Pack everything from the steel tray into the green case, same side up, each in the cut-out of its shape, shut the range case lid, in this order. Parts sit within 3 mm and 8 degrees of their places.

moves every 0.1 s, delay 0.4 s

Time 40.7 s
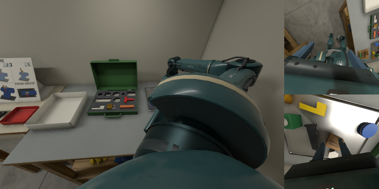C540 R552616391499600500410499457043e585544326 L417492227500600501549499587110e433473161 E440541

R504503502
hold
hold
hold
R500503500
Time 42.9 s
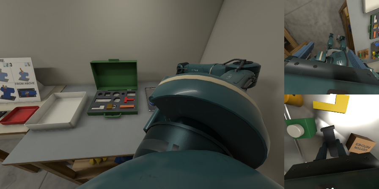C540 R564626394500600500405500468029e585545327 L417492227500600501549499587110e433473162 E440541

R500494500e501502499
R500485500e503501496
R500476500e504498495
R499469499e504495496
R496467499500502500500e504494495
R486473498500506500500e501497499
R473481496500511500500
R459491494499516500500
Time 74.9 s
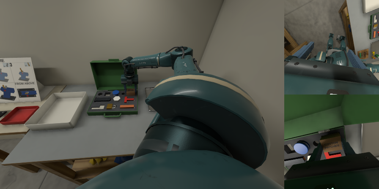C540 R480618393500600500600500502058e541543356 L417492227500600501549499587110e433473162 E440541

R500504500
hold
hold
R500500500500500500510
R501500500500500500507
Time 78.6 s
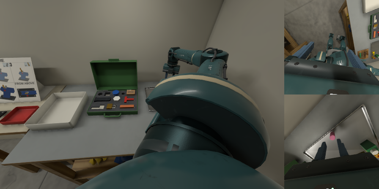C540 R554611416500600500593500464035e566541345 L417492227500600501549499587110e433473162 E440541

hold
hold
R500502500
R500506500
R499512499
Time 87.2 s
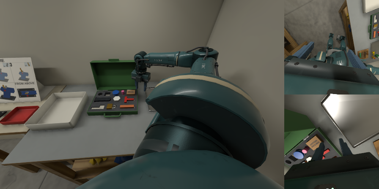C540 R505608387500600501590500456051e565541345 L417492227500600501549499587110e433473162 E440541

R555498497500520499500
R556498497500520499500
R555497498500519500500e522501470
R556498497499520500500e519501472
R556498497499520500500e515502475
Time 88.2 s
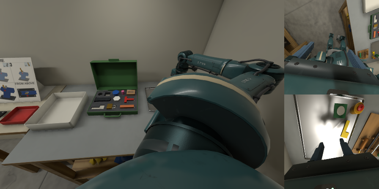C540 R563606383500600500538500407051e592543315 L417492227500600501549499587110e433473161 E440541

R512505499500504499500
R504504500
hold
hold
hold
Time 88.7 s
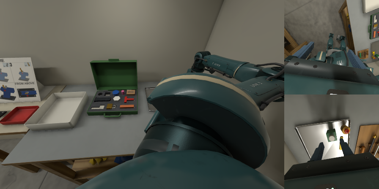C540 R581606382500600500517500401051e595543310 L417492227500600501549499587110e433473162 E440541

R500502500
R499506500
R499512500
R499517500
R499519500e499508501
R500519500
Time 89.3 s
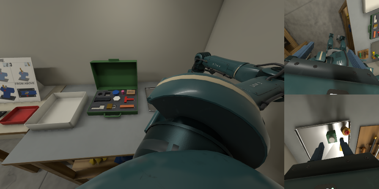C540 R581608382500600500517500401051e595543310 L417492227500600501549499587110e433473162 E440541

R500518500
R500516500
R500511500
R500506500
hold
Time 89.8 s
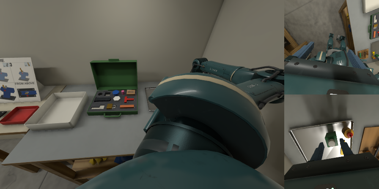C540 R581616382500600500517500401051e594546311 L417492227500600501549499587110e433473162 E440541

R500501500
R500500500500500500480
hold
hold
hold
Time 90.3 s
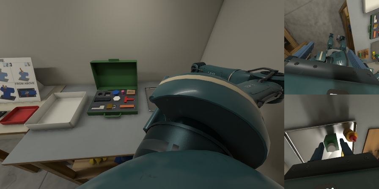C540 R581621382500600500517500401051e594547312 L417492227500600501549499587110e433473162 E440541

hold
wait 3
R500498500
R500494500
R498486500500499500500
R493479500500498500500e501497498
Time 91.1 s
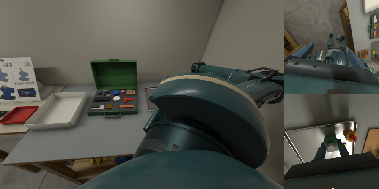C540 R581621382500600500517500401036e594547312 L417492227500600501549499587110e433473162 E440541

R480478500500495500500
R466483501500491500500
R453489502500486500500
R446493502500484500500e491500518
R442495501500484501500
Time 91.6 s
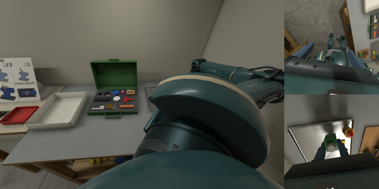C540 R577614382500600500520500402036e594545311 L417492227500600501549499587110e433473162 E440541

R441495501500484501500
R442495502500484500500
R441495502500483500500e479501529
R443496502500483500500
R442495502500483501500
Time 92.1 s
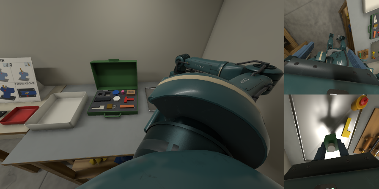C540 R550610384500600500546500411036e589544321 L417492227500600501549499587110e433473162 E440541

R443496501500484500500
R442495501500484500500
R441495502500484500500
R442495503500484500500
R443495504500484501500
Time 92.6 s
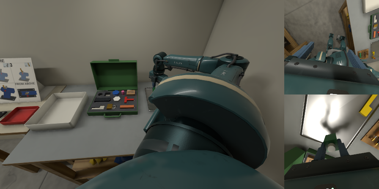C540 R519608385500600500571500429036e575543337 L417493227500600501549499587110e433473161 E440541

R442495504500483501500
R443495505500483500500
R443496505500484500500
R443497506501484500500e447496512 Le500501500
R443498506501483500500e445494508
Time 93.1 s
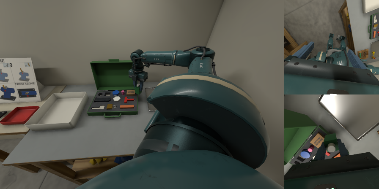C540 R488605387500600500589500454036e553541352 L417493227500600501549499587110e433473161 E440541

R443500506501484501500
R444503505500484501500
R447507505500485500500
R453511505501487500500
R468515503501491500500
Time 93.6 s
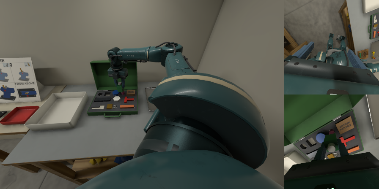C540 R458604390500600500598500482036e524539358 L417492227500600501549499587110e433473162 E440541

R483516502501495501500
R494513502500498501500
R498508501
R499503500
R500501500
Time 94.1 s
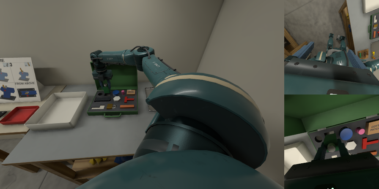C540 R438610392500600500600500502036e501543354 L417492227500600501549499587110e433473162 E440541

hold
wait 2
R501500500
R501501499
R501503499
R501505499
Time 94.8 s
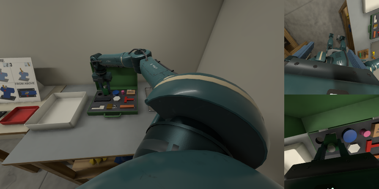C540 R437612393500600500600500503036e500544354 L417492227500600501549499587110e433473162 E440541

R501505500
R500505500
R499505500
R499505500
R500505500
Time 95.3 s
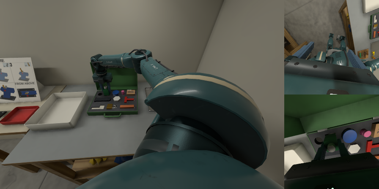C540 R437614392500600500600500503036e500545354 L417492227500600501549499587110e433473162 E440541

R500505500
R500505500
R500505500
R500505500
R500505500
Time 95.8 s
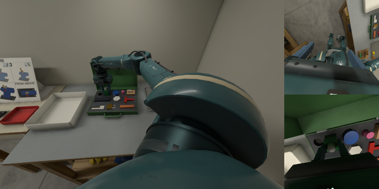C540 R437617392500600500600500503036e499546354 L417492227500600501549499587110e433473162 E440541

R500504500
hold
hold
R500501500500500500510
R500501500500500500507
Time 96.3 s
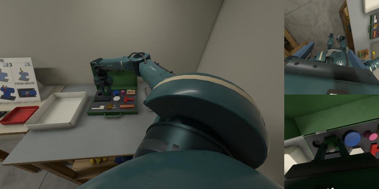C540 R437620392500600500600500503036e499548353 L417492227500600501549499587110e433473162 E440541

hold
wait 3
R500497500
R500494500
R500485500
R501477500
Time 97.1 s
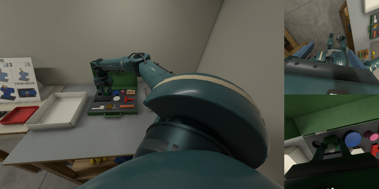C540 R437620392500600500600500503043e499548353 L417492227500600501549499587110e433473162 E440541

R506473499
R514474498
R528483494
R542494491
R552502490500501500500
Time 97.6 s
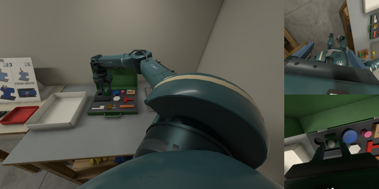C540 R438611392500600500600500503043e502544355 L417492227500600501549499587110e433473162 E440541

R555505489500501500497
R556506489
R556506489499501499500
R556506489
R557506489
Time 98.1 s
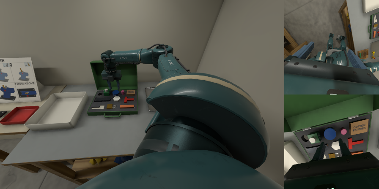C540 R460608388499600501600501502043e527541358 L417492227500600501549499587110e433473162 E440541

R556505489500501500500
R556506489
R555506489e545501474
R556506489e544503470 Le501501501
R557505489499501499500e541503467
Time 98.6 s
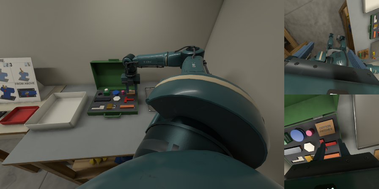C540 R490611382500600501600500500040e556541350 L417492227500600501549499587110e433473162 E440541

R556505489e538502465
R555506489500501500500
R556506489
R556505489
R556506489500501499500e524497461
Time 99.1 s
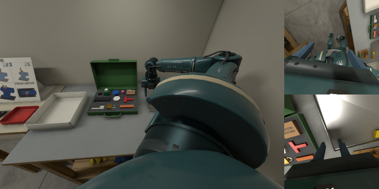C540 R519614375500600500600500499040e579542334 L418492227500600501549499587110e433473162 E440541

R555506490e520500462
R551507490e516500466
R539508492e510498477
R526509495e506499486
R513507498500501500500
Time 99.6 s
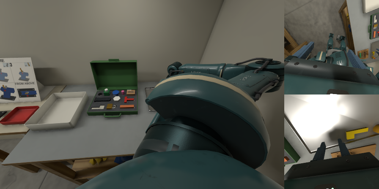C540 R549616369500600500600500498040e593541313 L417492227500600501549499587110e433473162 E440541

R505504500
hold
hold
hold
R500503500
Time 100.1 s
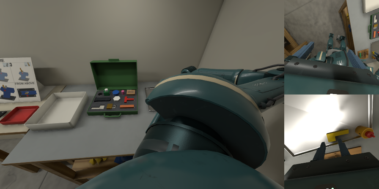C540 R561620367500600500600500497040e597541305 L417492227500600501549499587110e433473162 E440541

R500507500
R500513500
R500517500
R500514500
R500508500
hold
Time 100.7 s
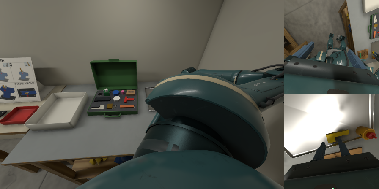C540 R561623367500600500600500497040e596541307 L417492227500600501549499587110e433473162 E440541

hold
hold
R500500500500500500480
hold
hold
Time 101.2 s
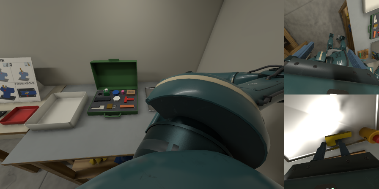C540 R561627367500600500600500497040e596542308 L417492227500600501549499587110e433473162 E440541

hold
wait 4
R500498500e500504499
R500494500
R499486500
R498478500500501500500
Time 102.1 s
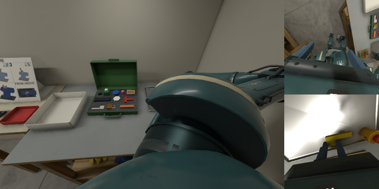C540 R561627367500600500600500497027e596542308 L417492227500600501549499587110e433473162 E440541

R493475500499505500500
R485478499499511500500
R473486499500519500500e496501511
R463493499500526500500e493505517
R458497499500529500500e490505523
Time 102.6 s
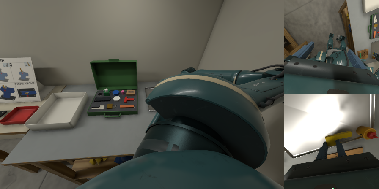C540 R560620367500600501600500496027e596541306 L417492227500600501549499587110e433473162 E440541

R456498498500531501500e487503526
R456498498500531501500e486504526
R456499498500531501500e483506528
R456499498499532501500e481506529
R457499498499532501500
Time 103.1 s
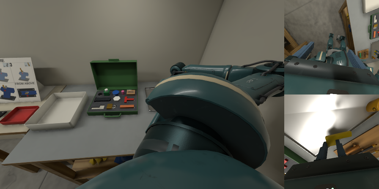C540 R543615366500600500590500456027e594541313 L417492227500600501549499587110e433473162 E440541

R457498498500531500500
R456499498500531500500
R457499498500531501500
R456499499500532501500
R457499499500532500500
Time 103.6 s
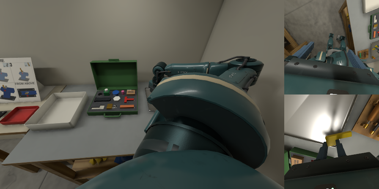C540 R518614365500600500547500412027e582543331 L417492227500600501549499587110e433473162 E440541

R456499498499532500500
R457499498499531501500
R457499498500531501500
R456499498500532500500
R456499498500532500500
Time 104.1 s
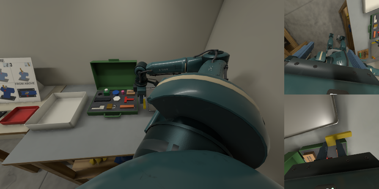C540 R495614365500600500492500400027e565542346 L417492227500600501549499587110e433473162 E440541

R457499499500531500500e459496513 Le501500500
R456499498500532501500e457495511
R456499499500532501500
R456500498500531500500
R456500498500531500500
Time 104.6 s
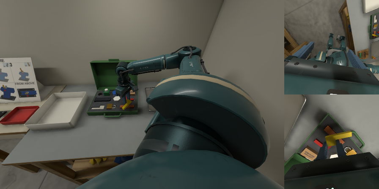C540 R472613364500600500440500420027e543541355 L417492227500600501549499587110e433473162 E440541

R457501498500531501500
R459502499500530501500
R462505499500527500500
R472509499500520500500
R482511499500513501500
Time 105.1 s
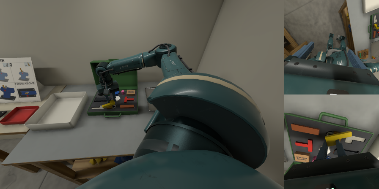C540 R449613364500600500406500465027e521540358 L417492227500600501549499587110e433473162 E440541

R493509500500506501500
R498506500
R500503500500500500500
R500501500
hold
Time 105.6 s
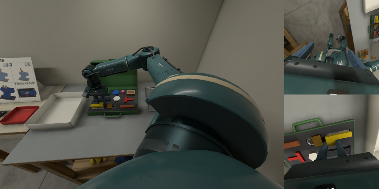C540 R436617363500600500400500497027e508543356 L417492227500600501549499587110e433473162 E440541

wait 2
R500502501
R500504501500501500500
R501506501
R501506500
R500506500
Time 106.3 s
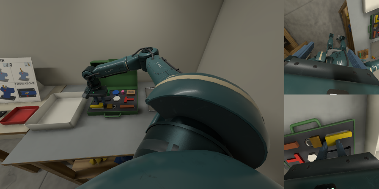C540 R436618363500600500400500497027e507543356 L417492227500600501549499587110e433473162 E440541

R499505500
hold
hold
hold
R501500500500500500510
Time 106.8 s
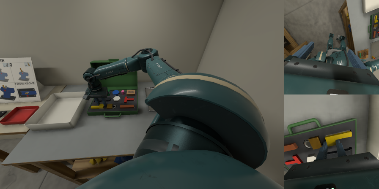C540 R436621364500600500400500498027e507544356 L417492227500600501549499587110e433473162 E440541

R501500500500500500507e500497500
Re498495500
R499500500
hold
hold
hold
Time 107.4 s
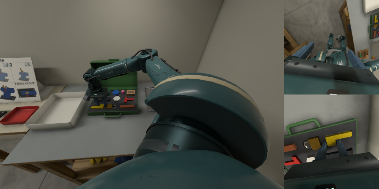C540 R436622364500600500400500498034e506544356 L417493227500600501549499587110e433473161 E440541

R500498500
R501495500
R504487500500499500500
R510482501500497500500
R523482502500492500500
R538486502500487499503
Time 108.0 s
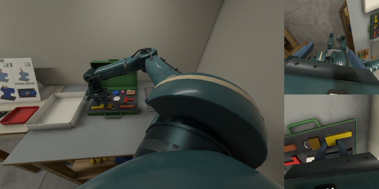C540 R436622364500600500400500498034e507543356 L417493227500600501549499587110e433473161 E440541

R549491502499484499500
R555495502498482499503
R557497502497481499500
R558496501497481499503
R559496501496481498500
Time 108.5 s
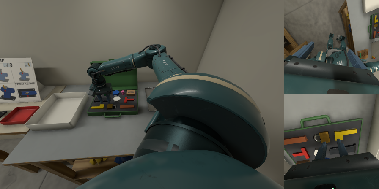C540 R448614364500600500401500484037e523540358 L417493227500600501549499587110e433473161 E440541

R558496502496481497500
R558496502495482496500
R559497502495481496503
R559497502496481496500e541505477
R558496502496481496500e538506475
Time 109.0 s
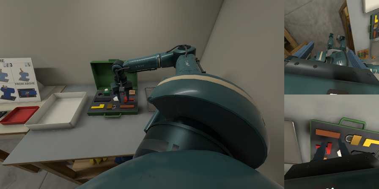C540 R475612364502600495411500455041e546541354 L417493227500600501549499587110e433473161 E440541

R559496502496481495500e536506474
R560496503497481494500e533504473
R559496503497481495500
R558496503497481495500
R559496503498481495500
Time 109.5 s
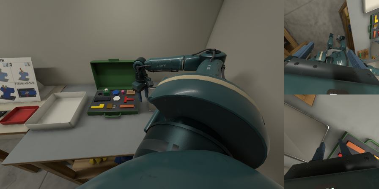C540 R509609365512599489434500425044e572543340 L417492227500600501549499587110e433473162 E440541

R559496503499481495500e524499468
R559496504499480496500
R558497504499480497500
R558496504500481498500e519493465
R558496504500481498500e518494462
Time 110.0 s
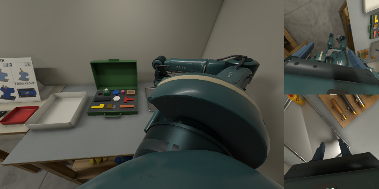C540 R541607366524597491463500407044e587543324 L417492227500600501549499587110e433473161 E440541

R556497504500481499500e514494465
R552498504500482499500e511495469
R541501503500487499500
R527504502500491500500
R513505501500495500500
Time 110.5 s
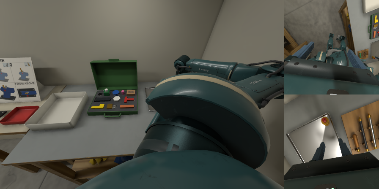C540 R571605368529596499497500400044e597540305 L417492227500600501549499587110e433473162 E440541

R504504500
R500502500
hold
hold
R500503500
